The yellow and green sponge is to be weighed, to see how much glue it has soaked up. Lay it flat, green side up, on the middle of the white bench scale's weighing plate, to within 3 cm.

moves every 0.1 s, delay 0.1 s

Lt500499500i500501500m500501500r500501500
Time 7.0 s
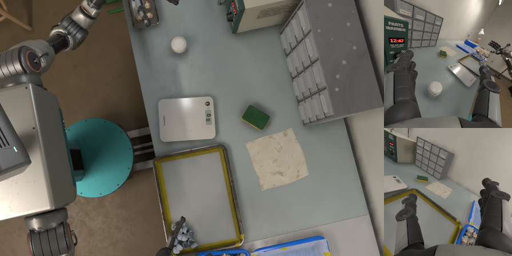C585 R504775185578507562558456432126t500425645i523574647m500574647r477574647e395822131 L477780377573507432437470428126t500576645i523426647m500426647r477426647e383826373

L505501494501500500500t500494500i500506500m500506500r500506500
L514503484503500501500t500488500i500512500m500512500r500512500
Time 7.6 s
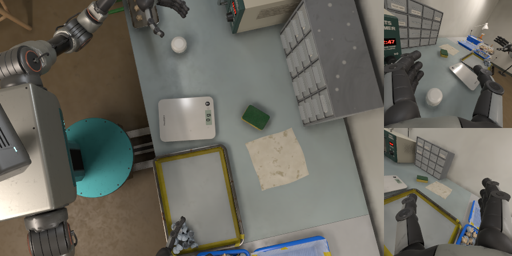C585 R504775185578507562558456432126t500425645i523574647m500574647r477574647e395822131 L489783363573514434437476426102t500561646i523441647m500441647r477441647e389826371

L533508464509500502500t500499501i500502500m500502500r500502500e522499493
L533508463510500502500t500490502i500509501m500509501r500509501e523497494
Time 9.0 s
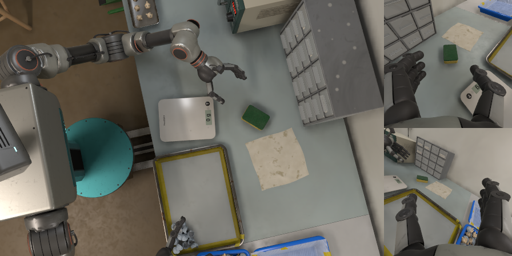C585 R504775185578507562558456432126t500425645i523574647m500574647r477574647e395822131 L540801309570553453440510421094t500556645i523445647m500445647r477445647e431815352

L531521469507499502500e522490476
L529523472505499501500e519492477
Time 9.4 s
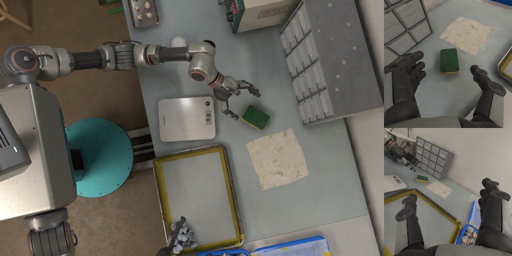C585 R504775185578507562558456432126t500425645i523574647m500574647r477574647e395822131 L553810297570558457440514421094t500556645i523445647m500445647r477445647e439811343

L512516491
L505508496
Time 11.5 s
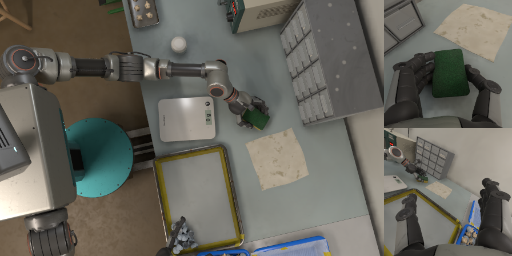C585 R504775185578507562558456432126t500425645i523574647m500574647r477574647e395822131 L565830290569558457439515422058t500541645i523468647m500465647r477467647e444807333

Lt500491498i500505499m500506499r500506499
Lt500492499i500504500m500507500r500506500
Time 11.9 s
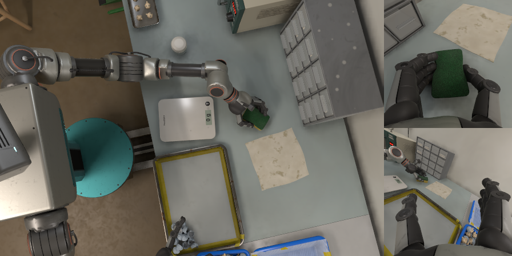C585 R504775185578507562558456432126t500425645i523574647m500574647r477574647e395822131 L565830290569558457439515422049t500535644i523473646m500469647r477470646e444807333

Li500502500m500506499r500506499
Lt500496499m500505499
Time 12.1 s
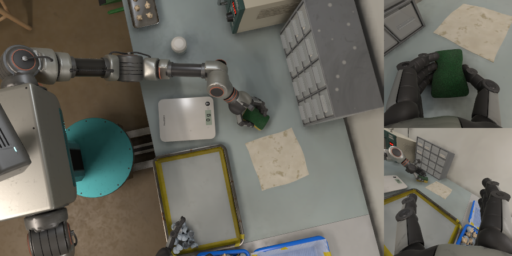C585 R504775185578507562558456432126t500425645i523574647m500574647r477574647e395822131 L565830290569558457439515422045t500534644i523475646m500471646r477472647e444807333

Lt500498500m500504500
L500497500i500500501m500503500r500504500
L499490500t500499500i500499501r500503500e501499499
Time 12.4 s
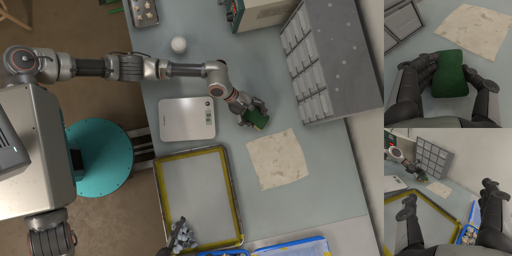C585 R504775185578507562558456432126t500425645i523574647m500574647r477574647e395822131 L565829290569558457439515422046t500535645i523475646m500471647r477472647e444807333

L498482500t500499500e501498501
L495475500e501498504
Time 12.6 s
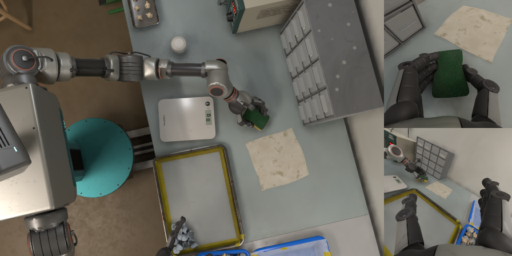C585 R504775185578507562558456432126t500425645i523574647m500574647r477574647e395822131 L565826290569558457439514422047t500536645i523475647m500471647r477472647e445807333

L492474500m500502500e500499507
L489476500t500498500e499501507
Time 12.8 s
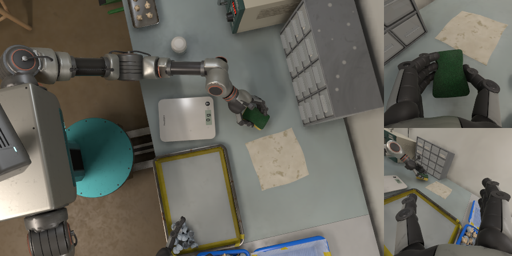C585 R504775185578507562558456432126t500425645i523574647m500574647r477574647e395822131 L563820290569558457439515422048t500537645i523475647m500471647r477472647e444807334

L489481500
L494490500i500499500
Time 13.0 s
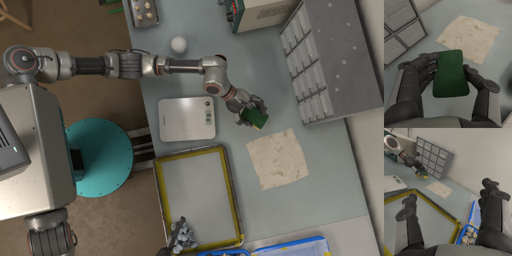C585 R504775185578507562558456432126t500425645i523574647m500574647r477574647e395822131 L561816290569558457439515422049t500537645i523475647m500470647r477472647e444807336

hold
hold
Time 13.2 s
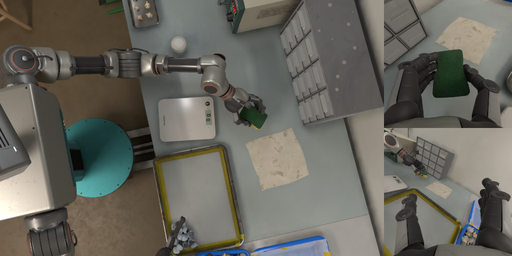C585 R504775185578507562558456432126t500425645i523574647m500574647r477574647e395822131 L560815290569558457439515422049t500537645i523474647m500470647r477472647e444807336

L489499500
L476496500r500502500
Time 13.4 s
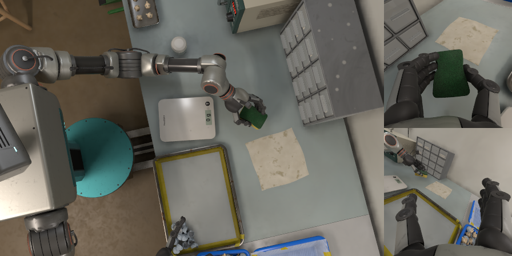C585 R504775185578507562558456432126t500425645i523574647m500574647r477574647e395822131 L559815290569558457439514422049t500537645i523474647m500470647r477472647e443808337

L468495500
L463495500e479519510
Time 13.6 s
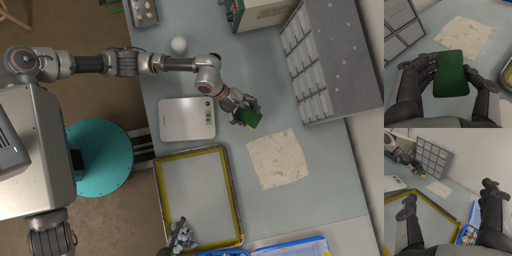C585 R504775185578507562558456432126t500425645i523574647m500574647r477574647e395822131 L552813290569558457439515422049t500537645i523474647m500470647r477471647e439812340

L457497500r500503499e475521511
L453497500e473521513
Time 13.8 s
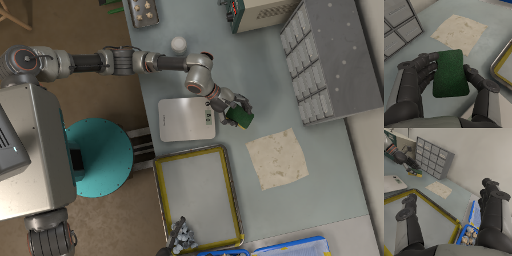C585 R504775185578507562558456432126t500425645i523574647m500574647r477574647e395822131 L543813289569558457439515422049t500537645i523474647m500470647r477471647e433817342

L450498500500501501500e472519514
L449499500e471518513
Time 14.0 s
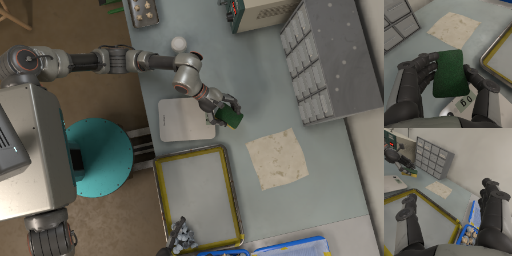C585 R504775185578507562558456432126t500425645i523574647m500574647r477574647e395822131 L532812289569558457439515422049t500537645i523474647m500470647r477471647e427821345

L449501499e470517513
L450503499e468516512
